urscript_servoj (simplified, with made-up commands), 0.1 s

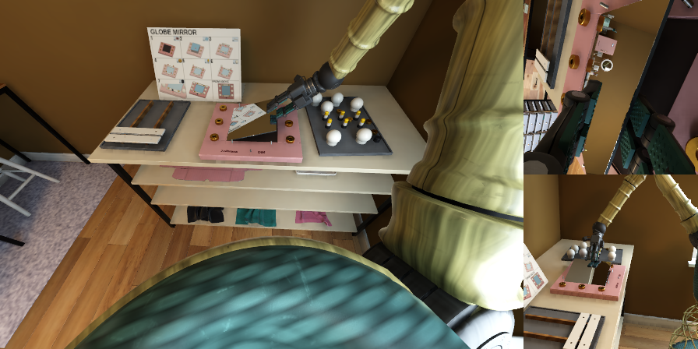R joints 147 20 -13 111 61 -53 -49, 720 -284 93, 29 74 -60, -22 -56 -80, 31. Torso joints 460. Base. Head -19 52. Camera 121 -25 521, 58 -20 -79, -33 -95 0
servoj([2.5641, 0.3431, -0.2251, 1.9381, 1.0710, -0.9173, -0.8477])
rq_move(184)
set_torso([0.460])
set_base([0.000, 0.000, 0.0000])
set_head([-0.3332, 0.9127])

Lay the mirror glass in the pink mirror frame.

servoj([2.5591, 0.2454, -0.2484, 1.9349, 1.0348, -0.8780, -0.7801])
rq_move(172)
set_base([0.000, 0.000, -0.0001])
set_head([-0.3317, 0.9127])
